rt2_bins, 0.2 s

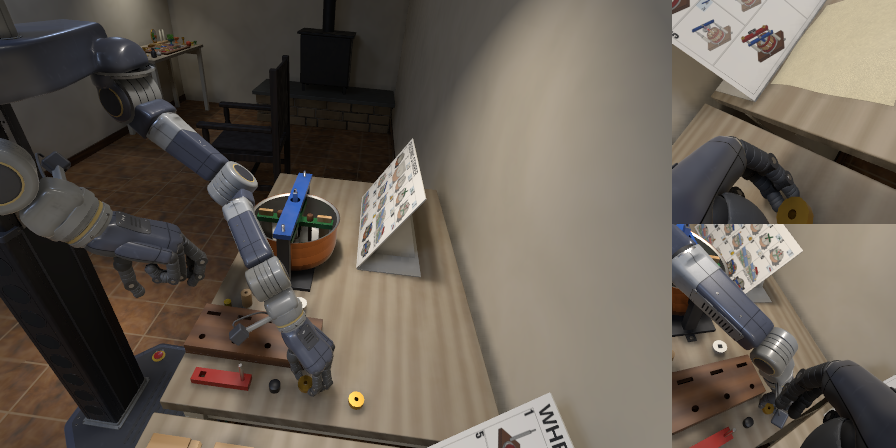R 359 -202 313, 0 1 -100, 82 57 1, 57, tips 15 11 125, 24 83 126, 6 83 126, -10 40 66, -21 39 59. L 572 -159 27, 0 0 -100, -87 48 0, 24, tips 15 -25 124, 24 -64 126, 7 -63 125, -10 -40 65, -22 -39 59. Base. Camera 634 -543 696, -6 82 -57, 99 12 7

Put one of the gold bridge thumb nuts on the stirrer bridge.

0 128 128 128 128 128 128 104 128 128 128 128 128 128 128 128 128 128 128 128 128 128 128 127 128 142 128 128 128 232 128 128 128 128 128 128 128 129 128 128 128 127 128 128 127 128 128 128
